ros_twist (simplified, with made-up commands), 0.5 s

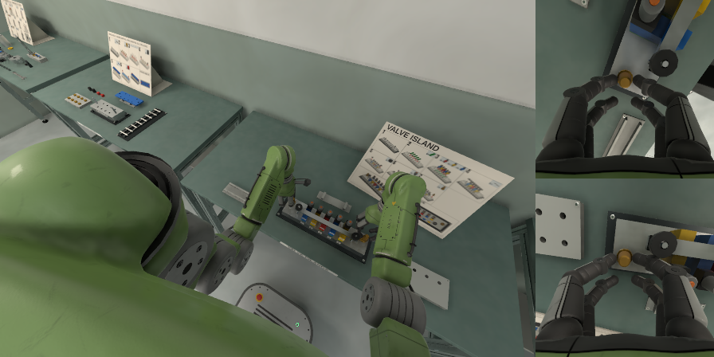R 500 -146 70, -17 -3 -98, -17 98 0, 21, tips 19 -18 146, 18 18 147, -18 17 146, -18 -18 147. L 475 168 69, 7 -17 -98, -93 -37 0, 20, tips 19 18 146, 18 -18 147, -18 -18 147, -18 18 146. Base. Camera 95 38 784, 49 30 -82, 52 -86 0

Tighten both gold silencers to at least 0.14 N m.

right_twist: {linear: {x: 0.000, y: -0.002, z: 0.001}, angular: {x: 0.00, y: 0.00, z: -0.02}}
right_gripper: {position: 0.000}
right_thumb: {thumb_x: 0.001, thumb_y: 0.016, thumb_z: -0.003}
right_index: {index_x: 0.000, index_y: -0.023, index_z: -0.008}
right_middle: {middle_x: 0.000, middle_y: -0.020, middle_z: -0.004}
right_ring: {ring_x: 0.000, ring_y: 0.020, ring_z: -0.007}
left_twist: {linear: {x: 0.001, y: 0.001, z: 0.001}, angular: {x: 0.01, y: 0.01, z: -0.02}}
left_gripper: {position: 0.000}
left_thumb: {thumb_x: 0.000, thumb_y: -0.014, thumb_z: -0.003}
left_index: {index_x: 0.000, index_y: 0.022, index_z: -0.006}
left_middle: {middle_x: 0.000, middle_y: 0.020, middle_z: -0.005}
left_ring: {ring_x: 0.000, ring_y: -0.019, ring_z: -0.005}
cmd_vel: {linear: {x: 0.000, y: 0.000}, angular: {z: 0.000}}
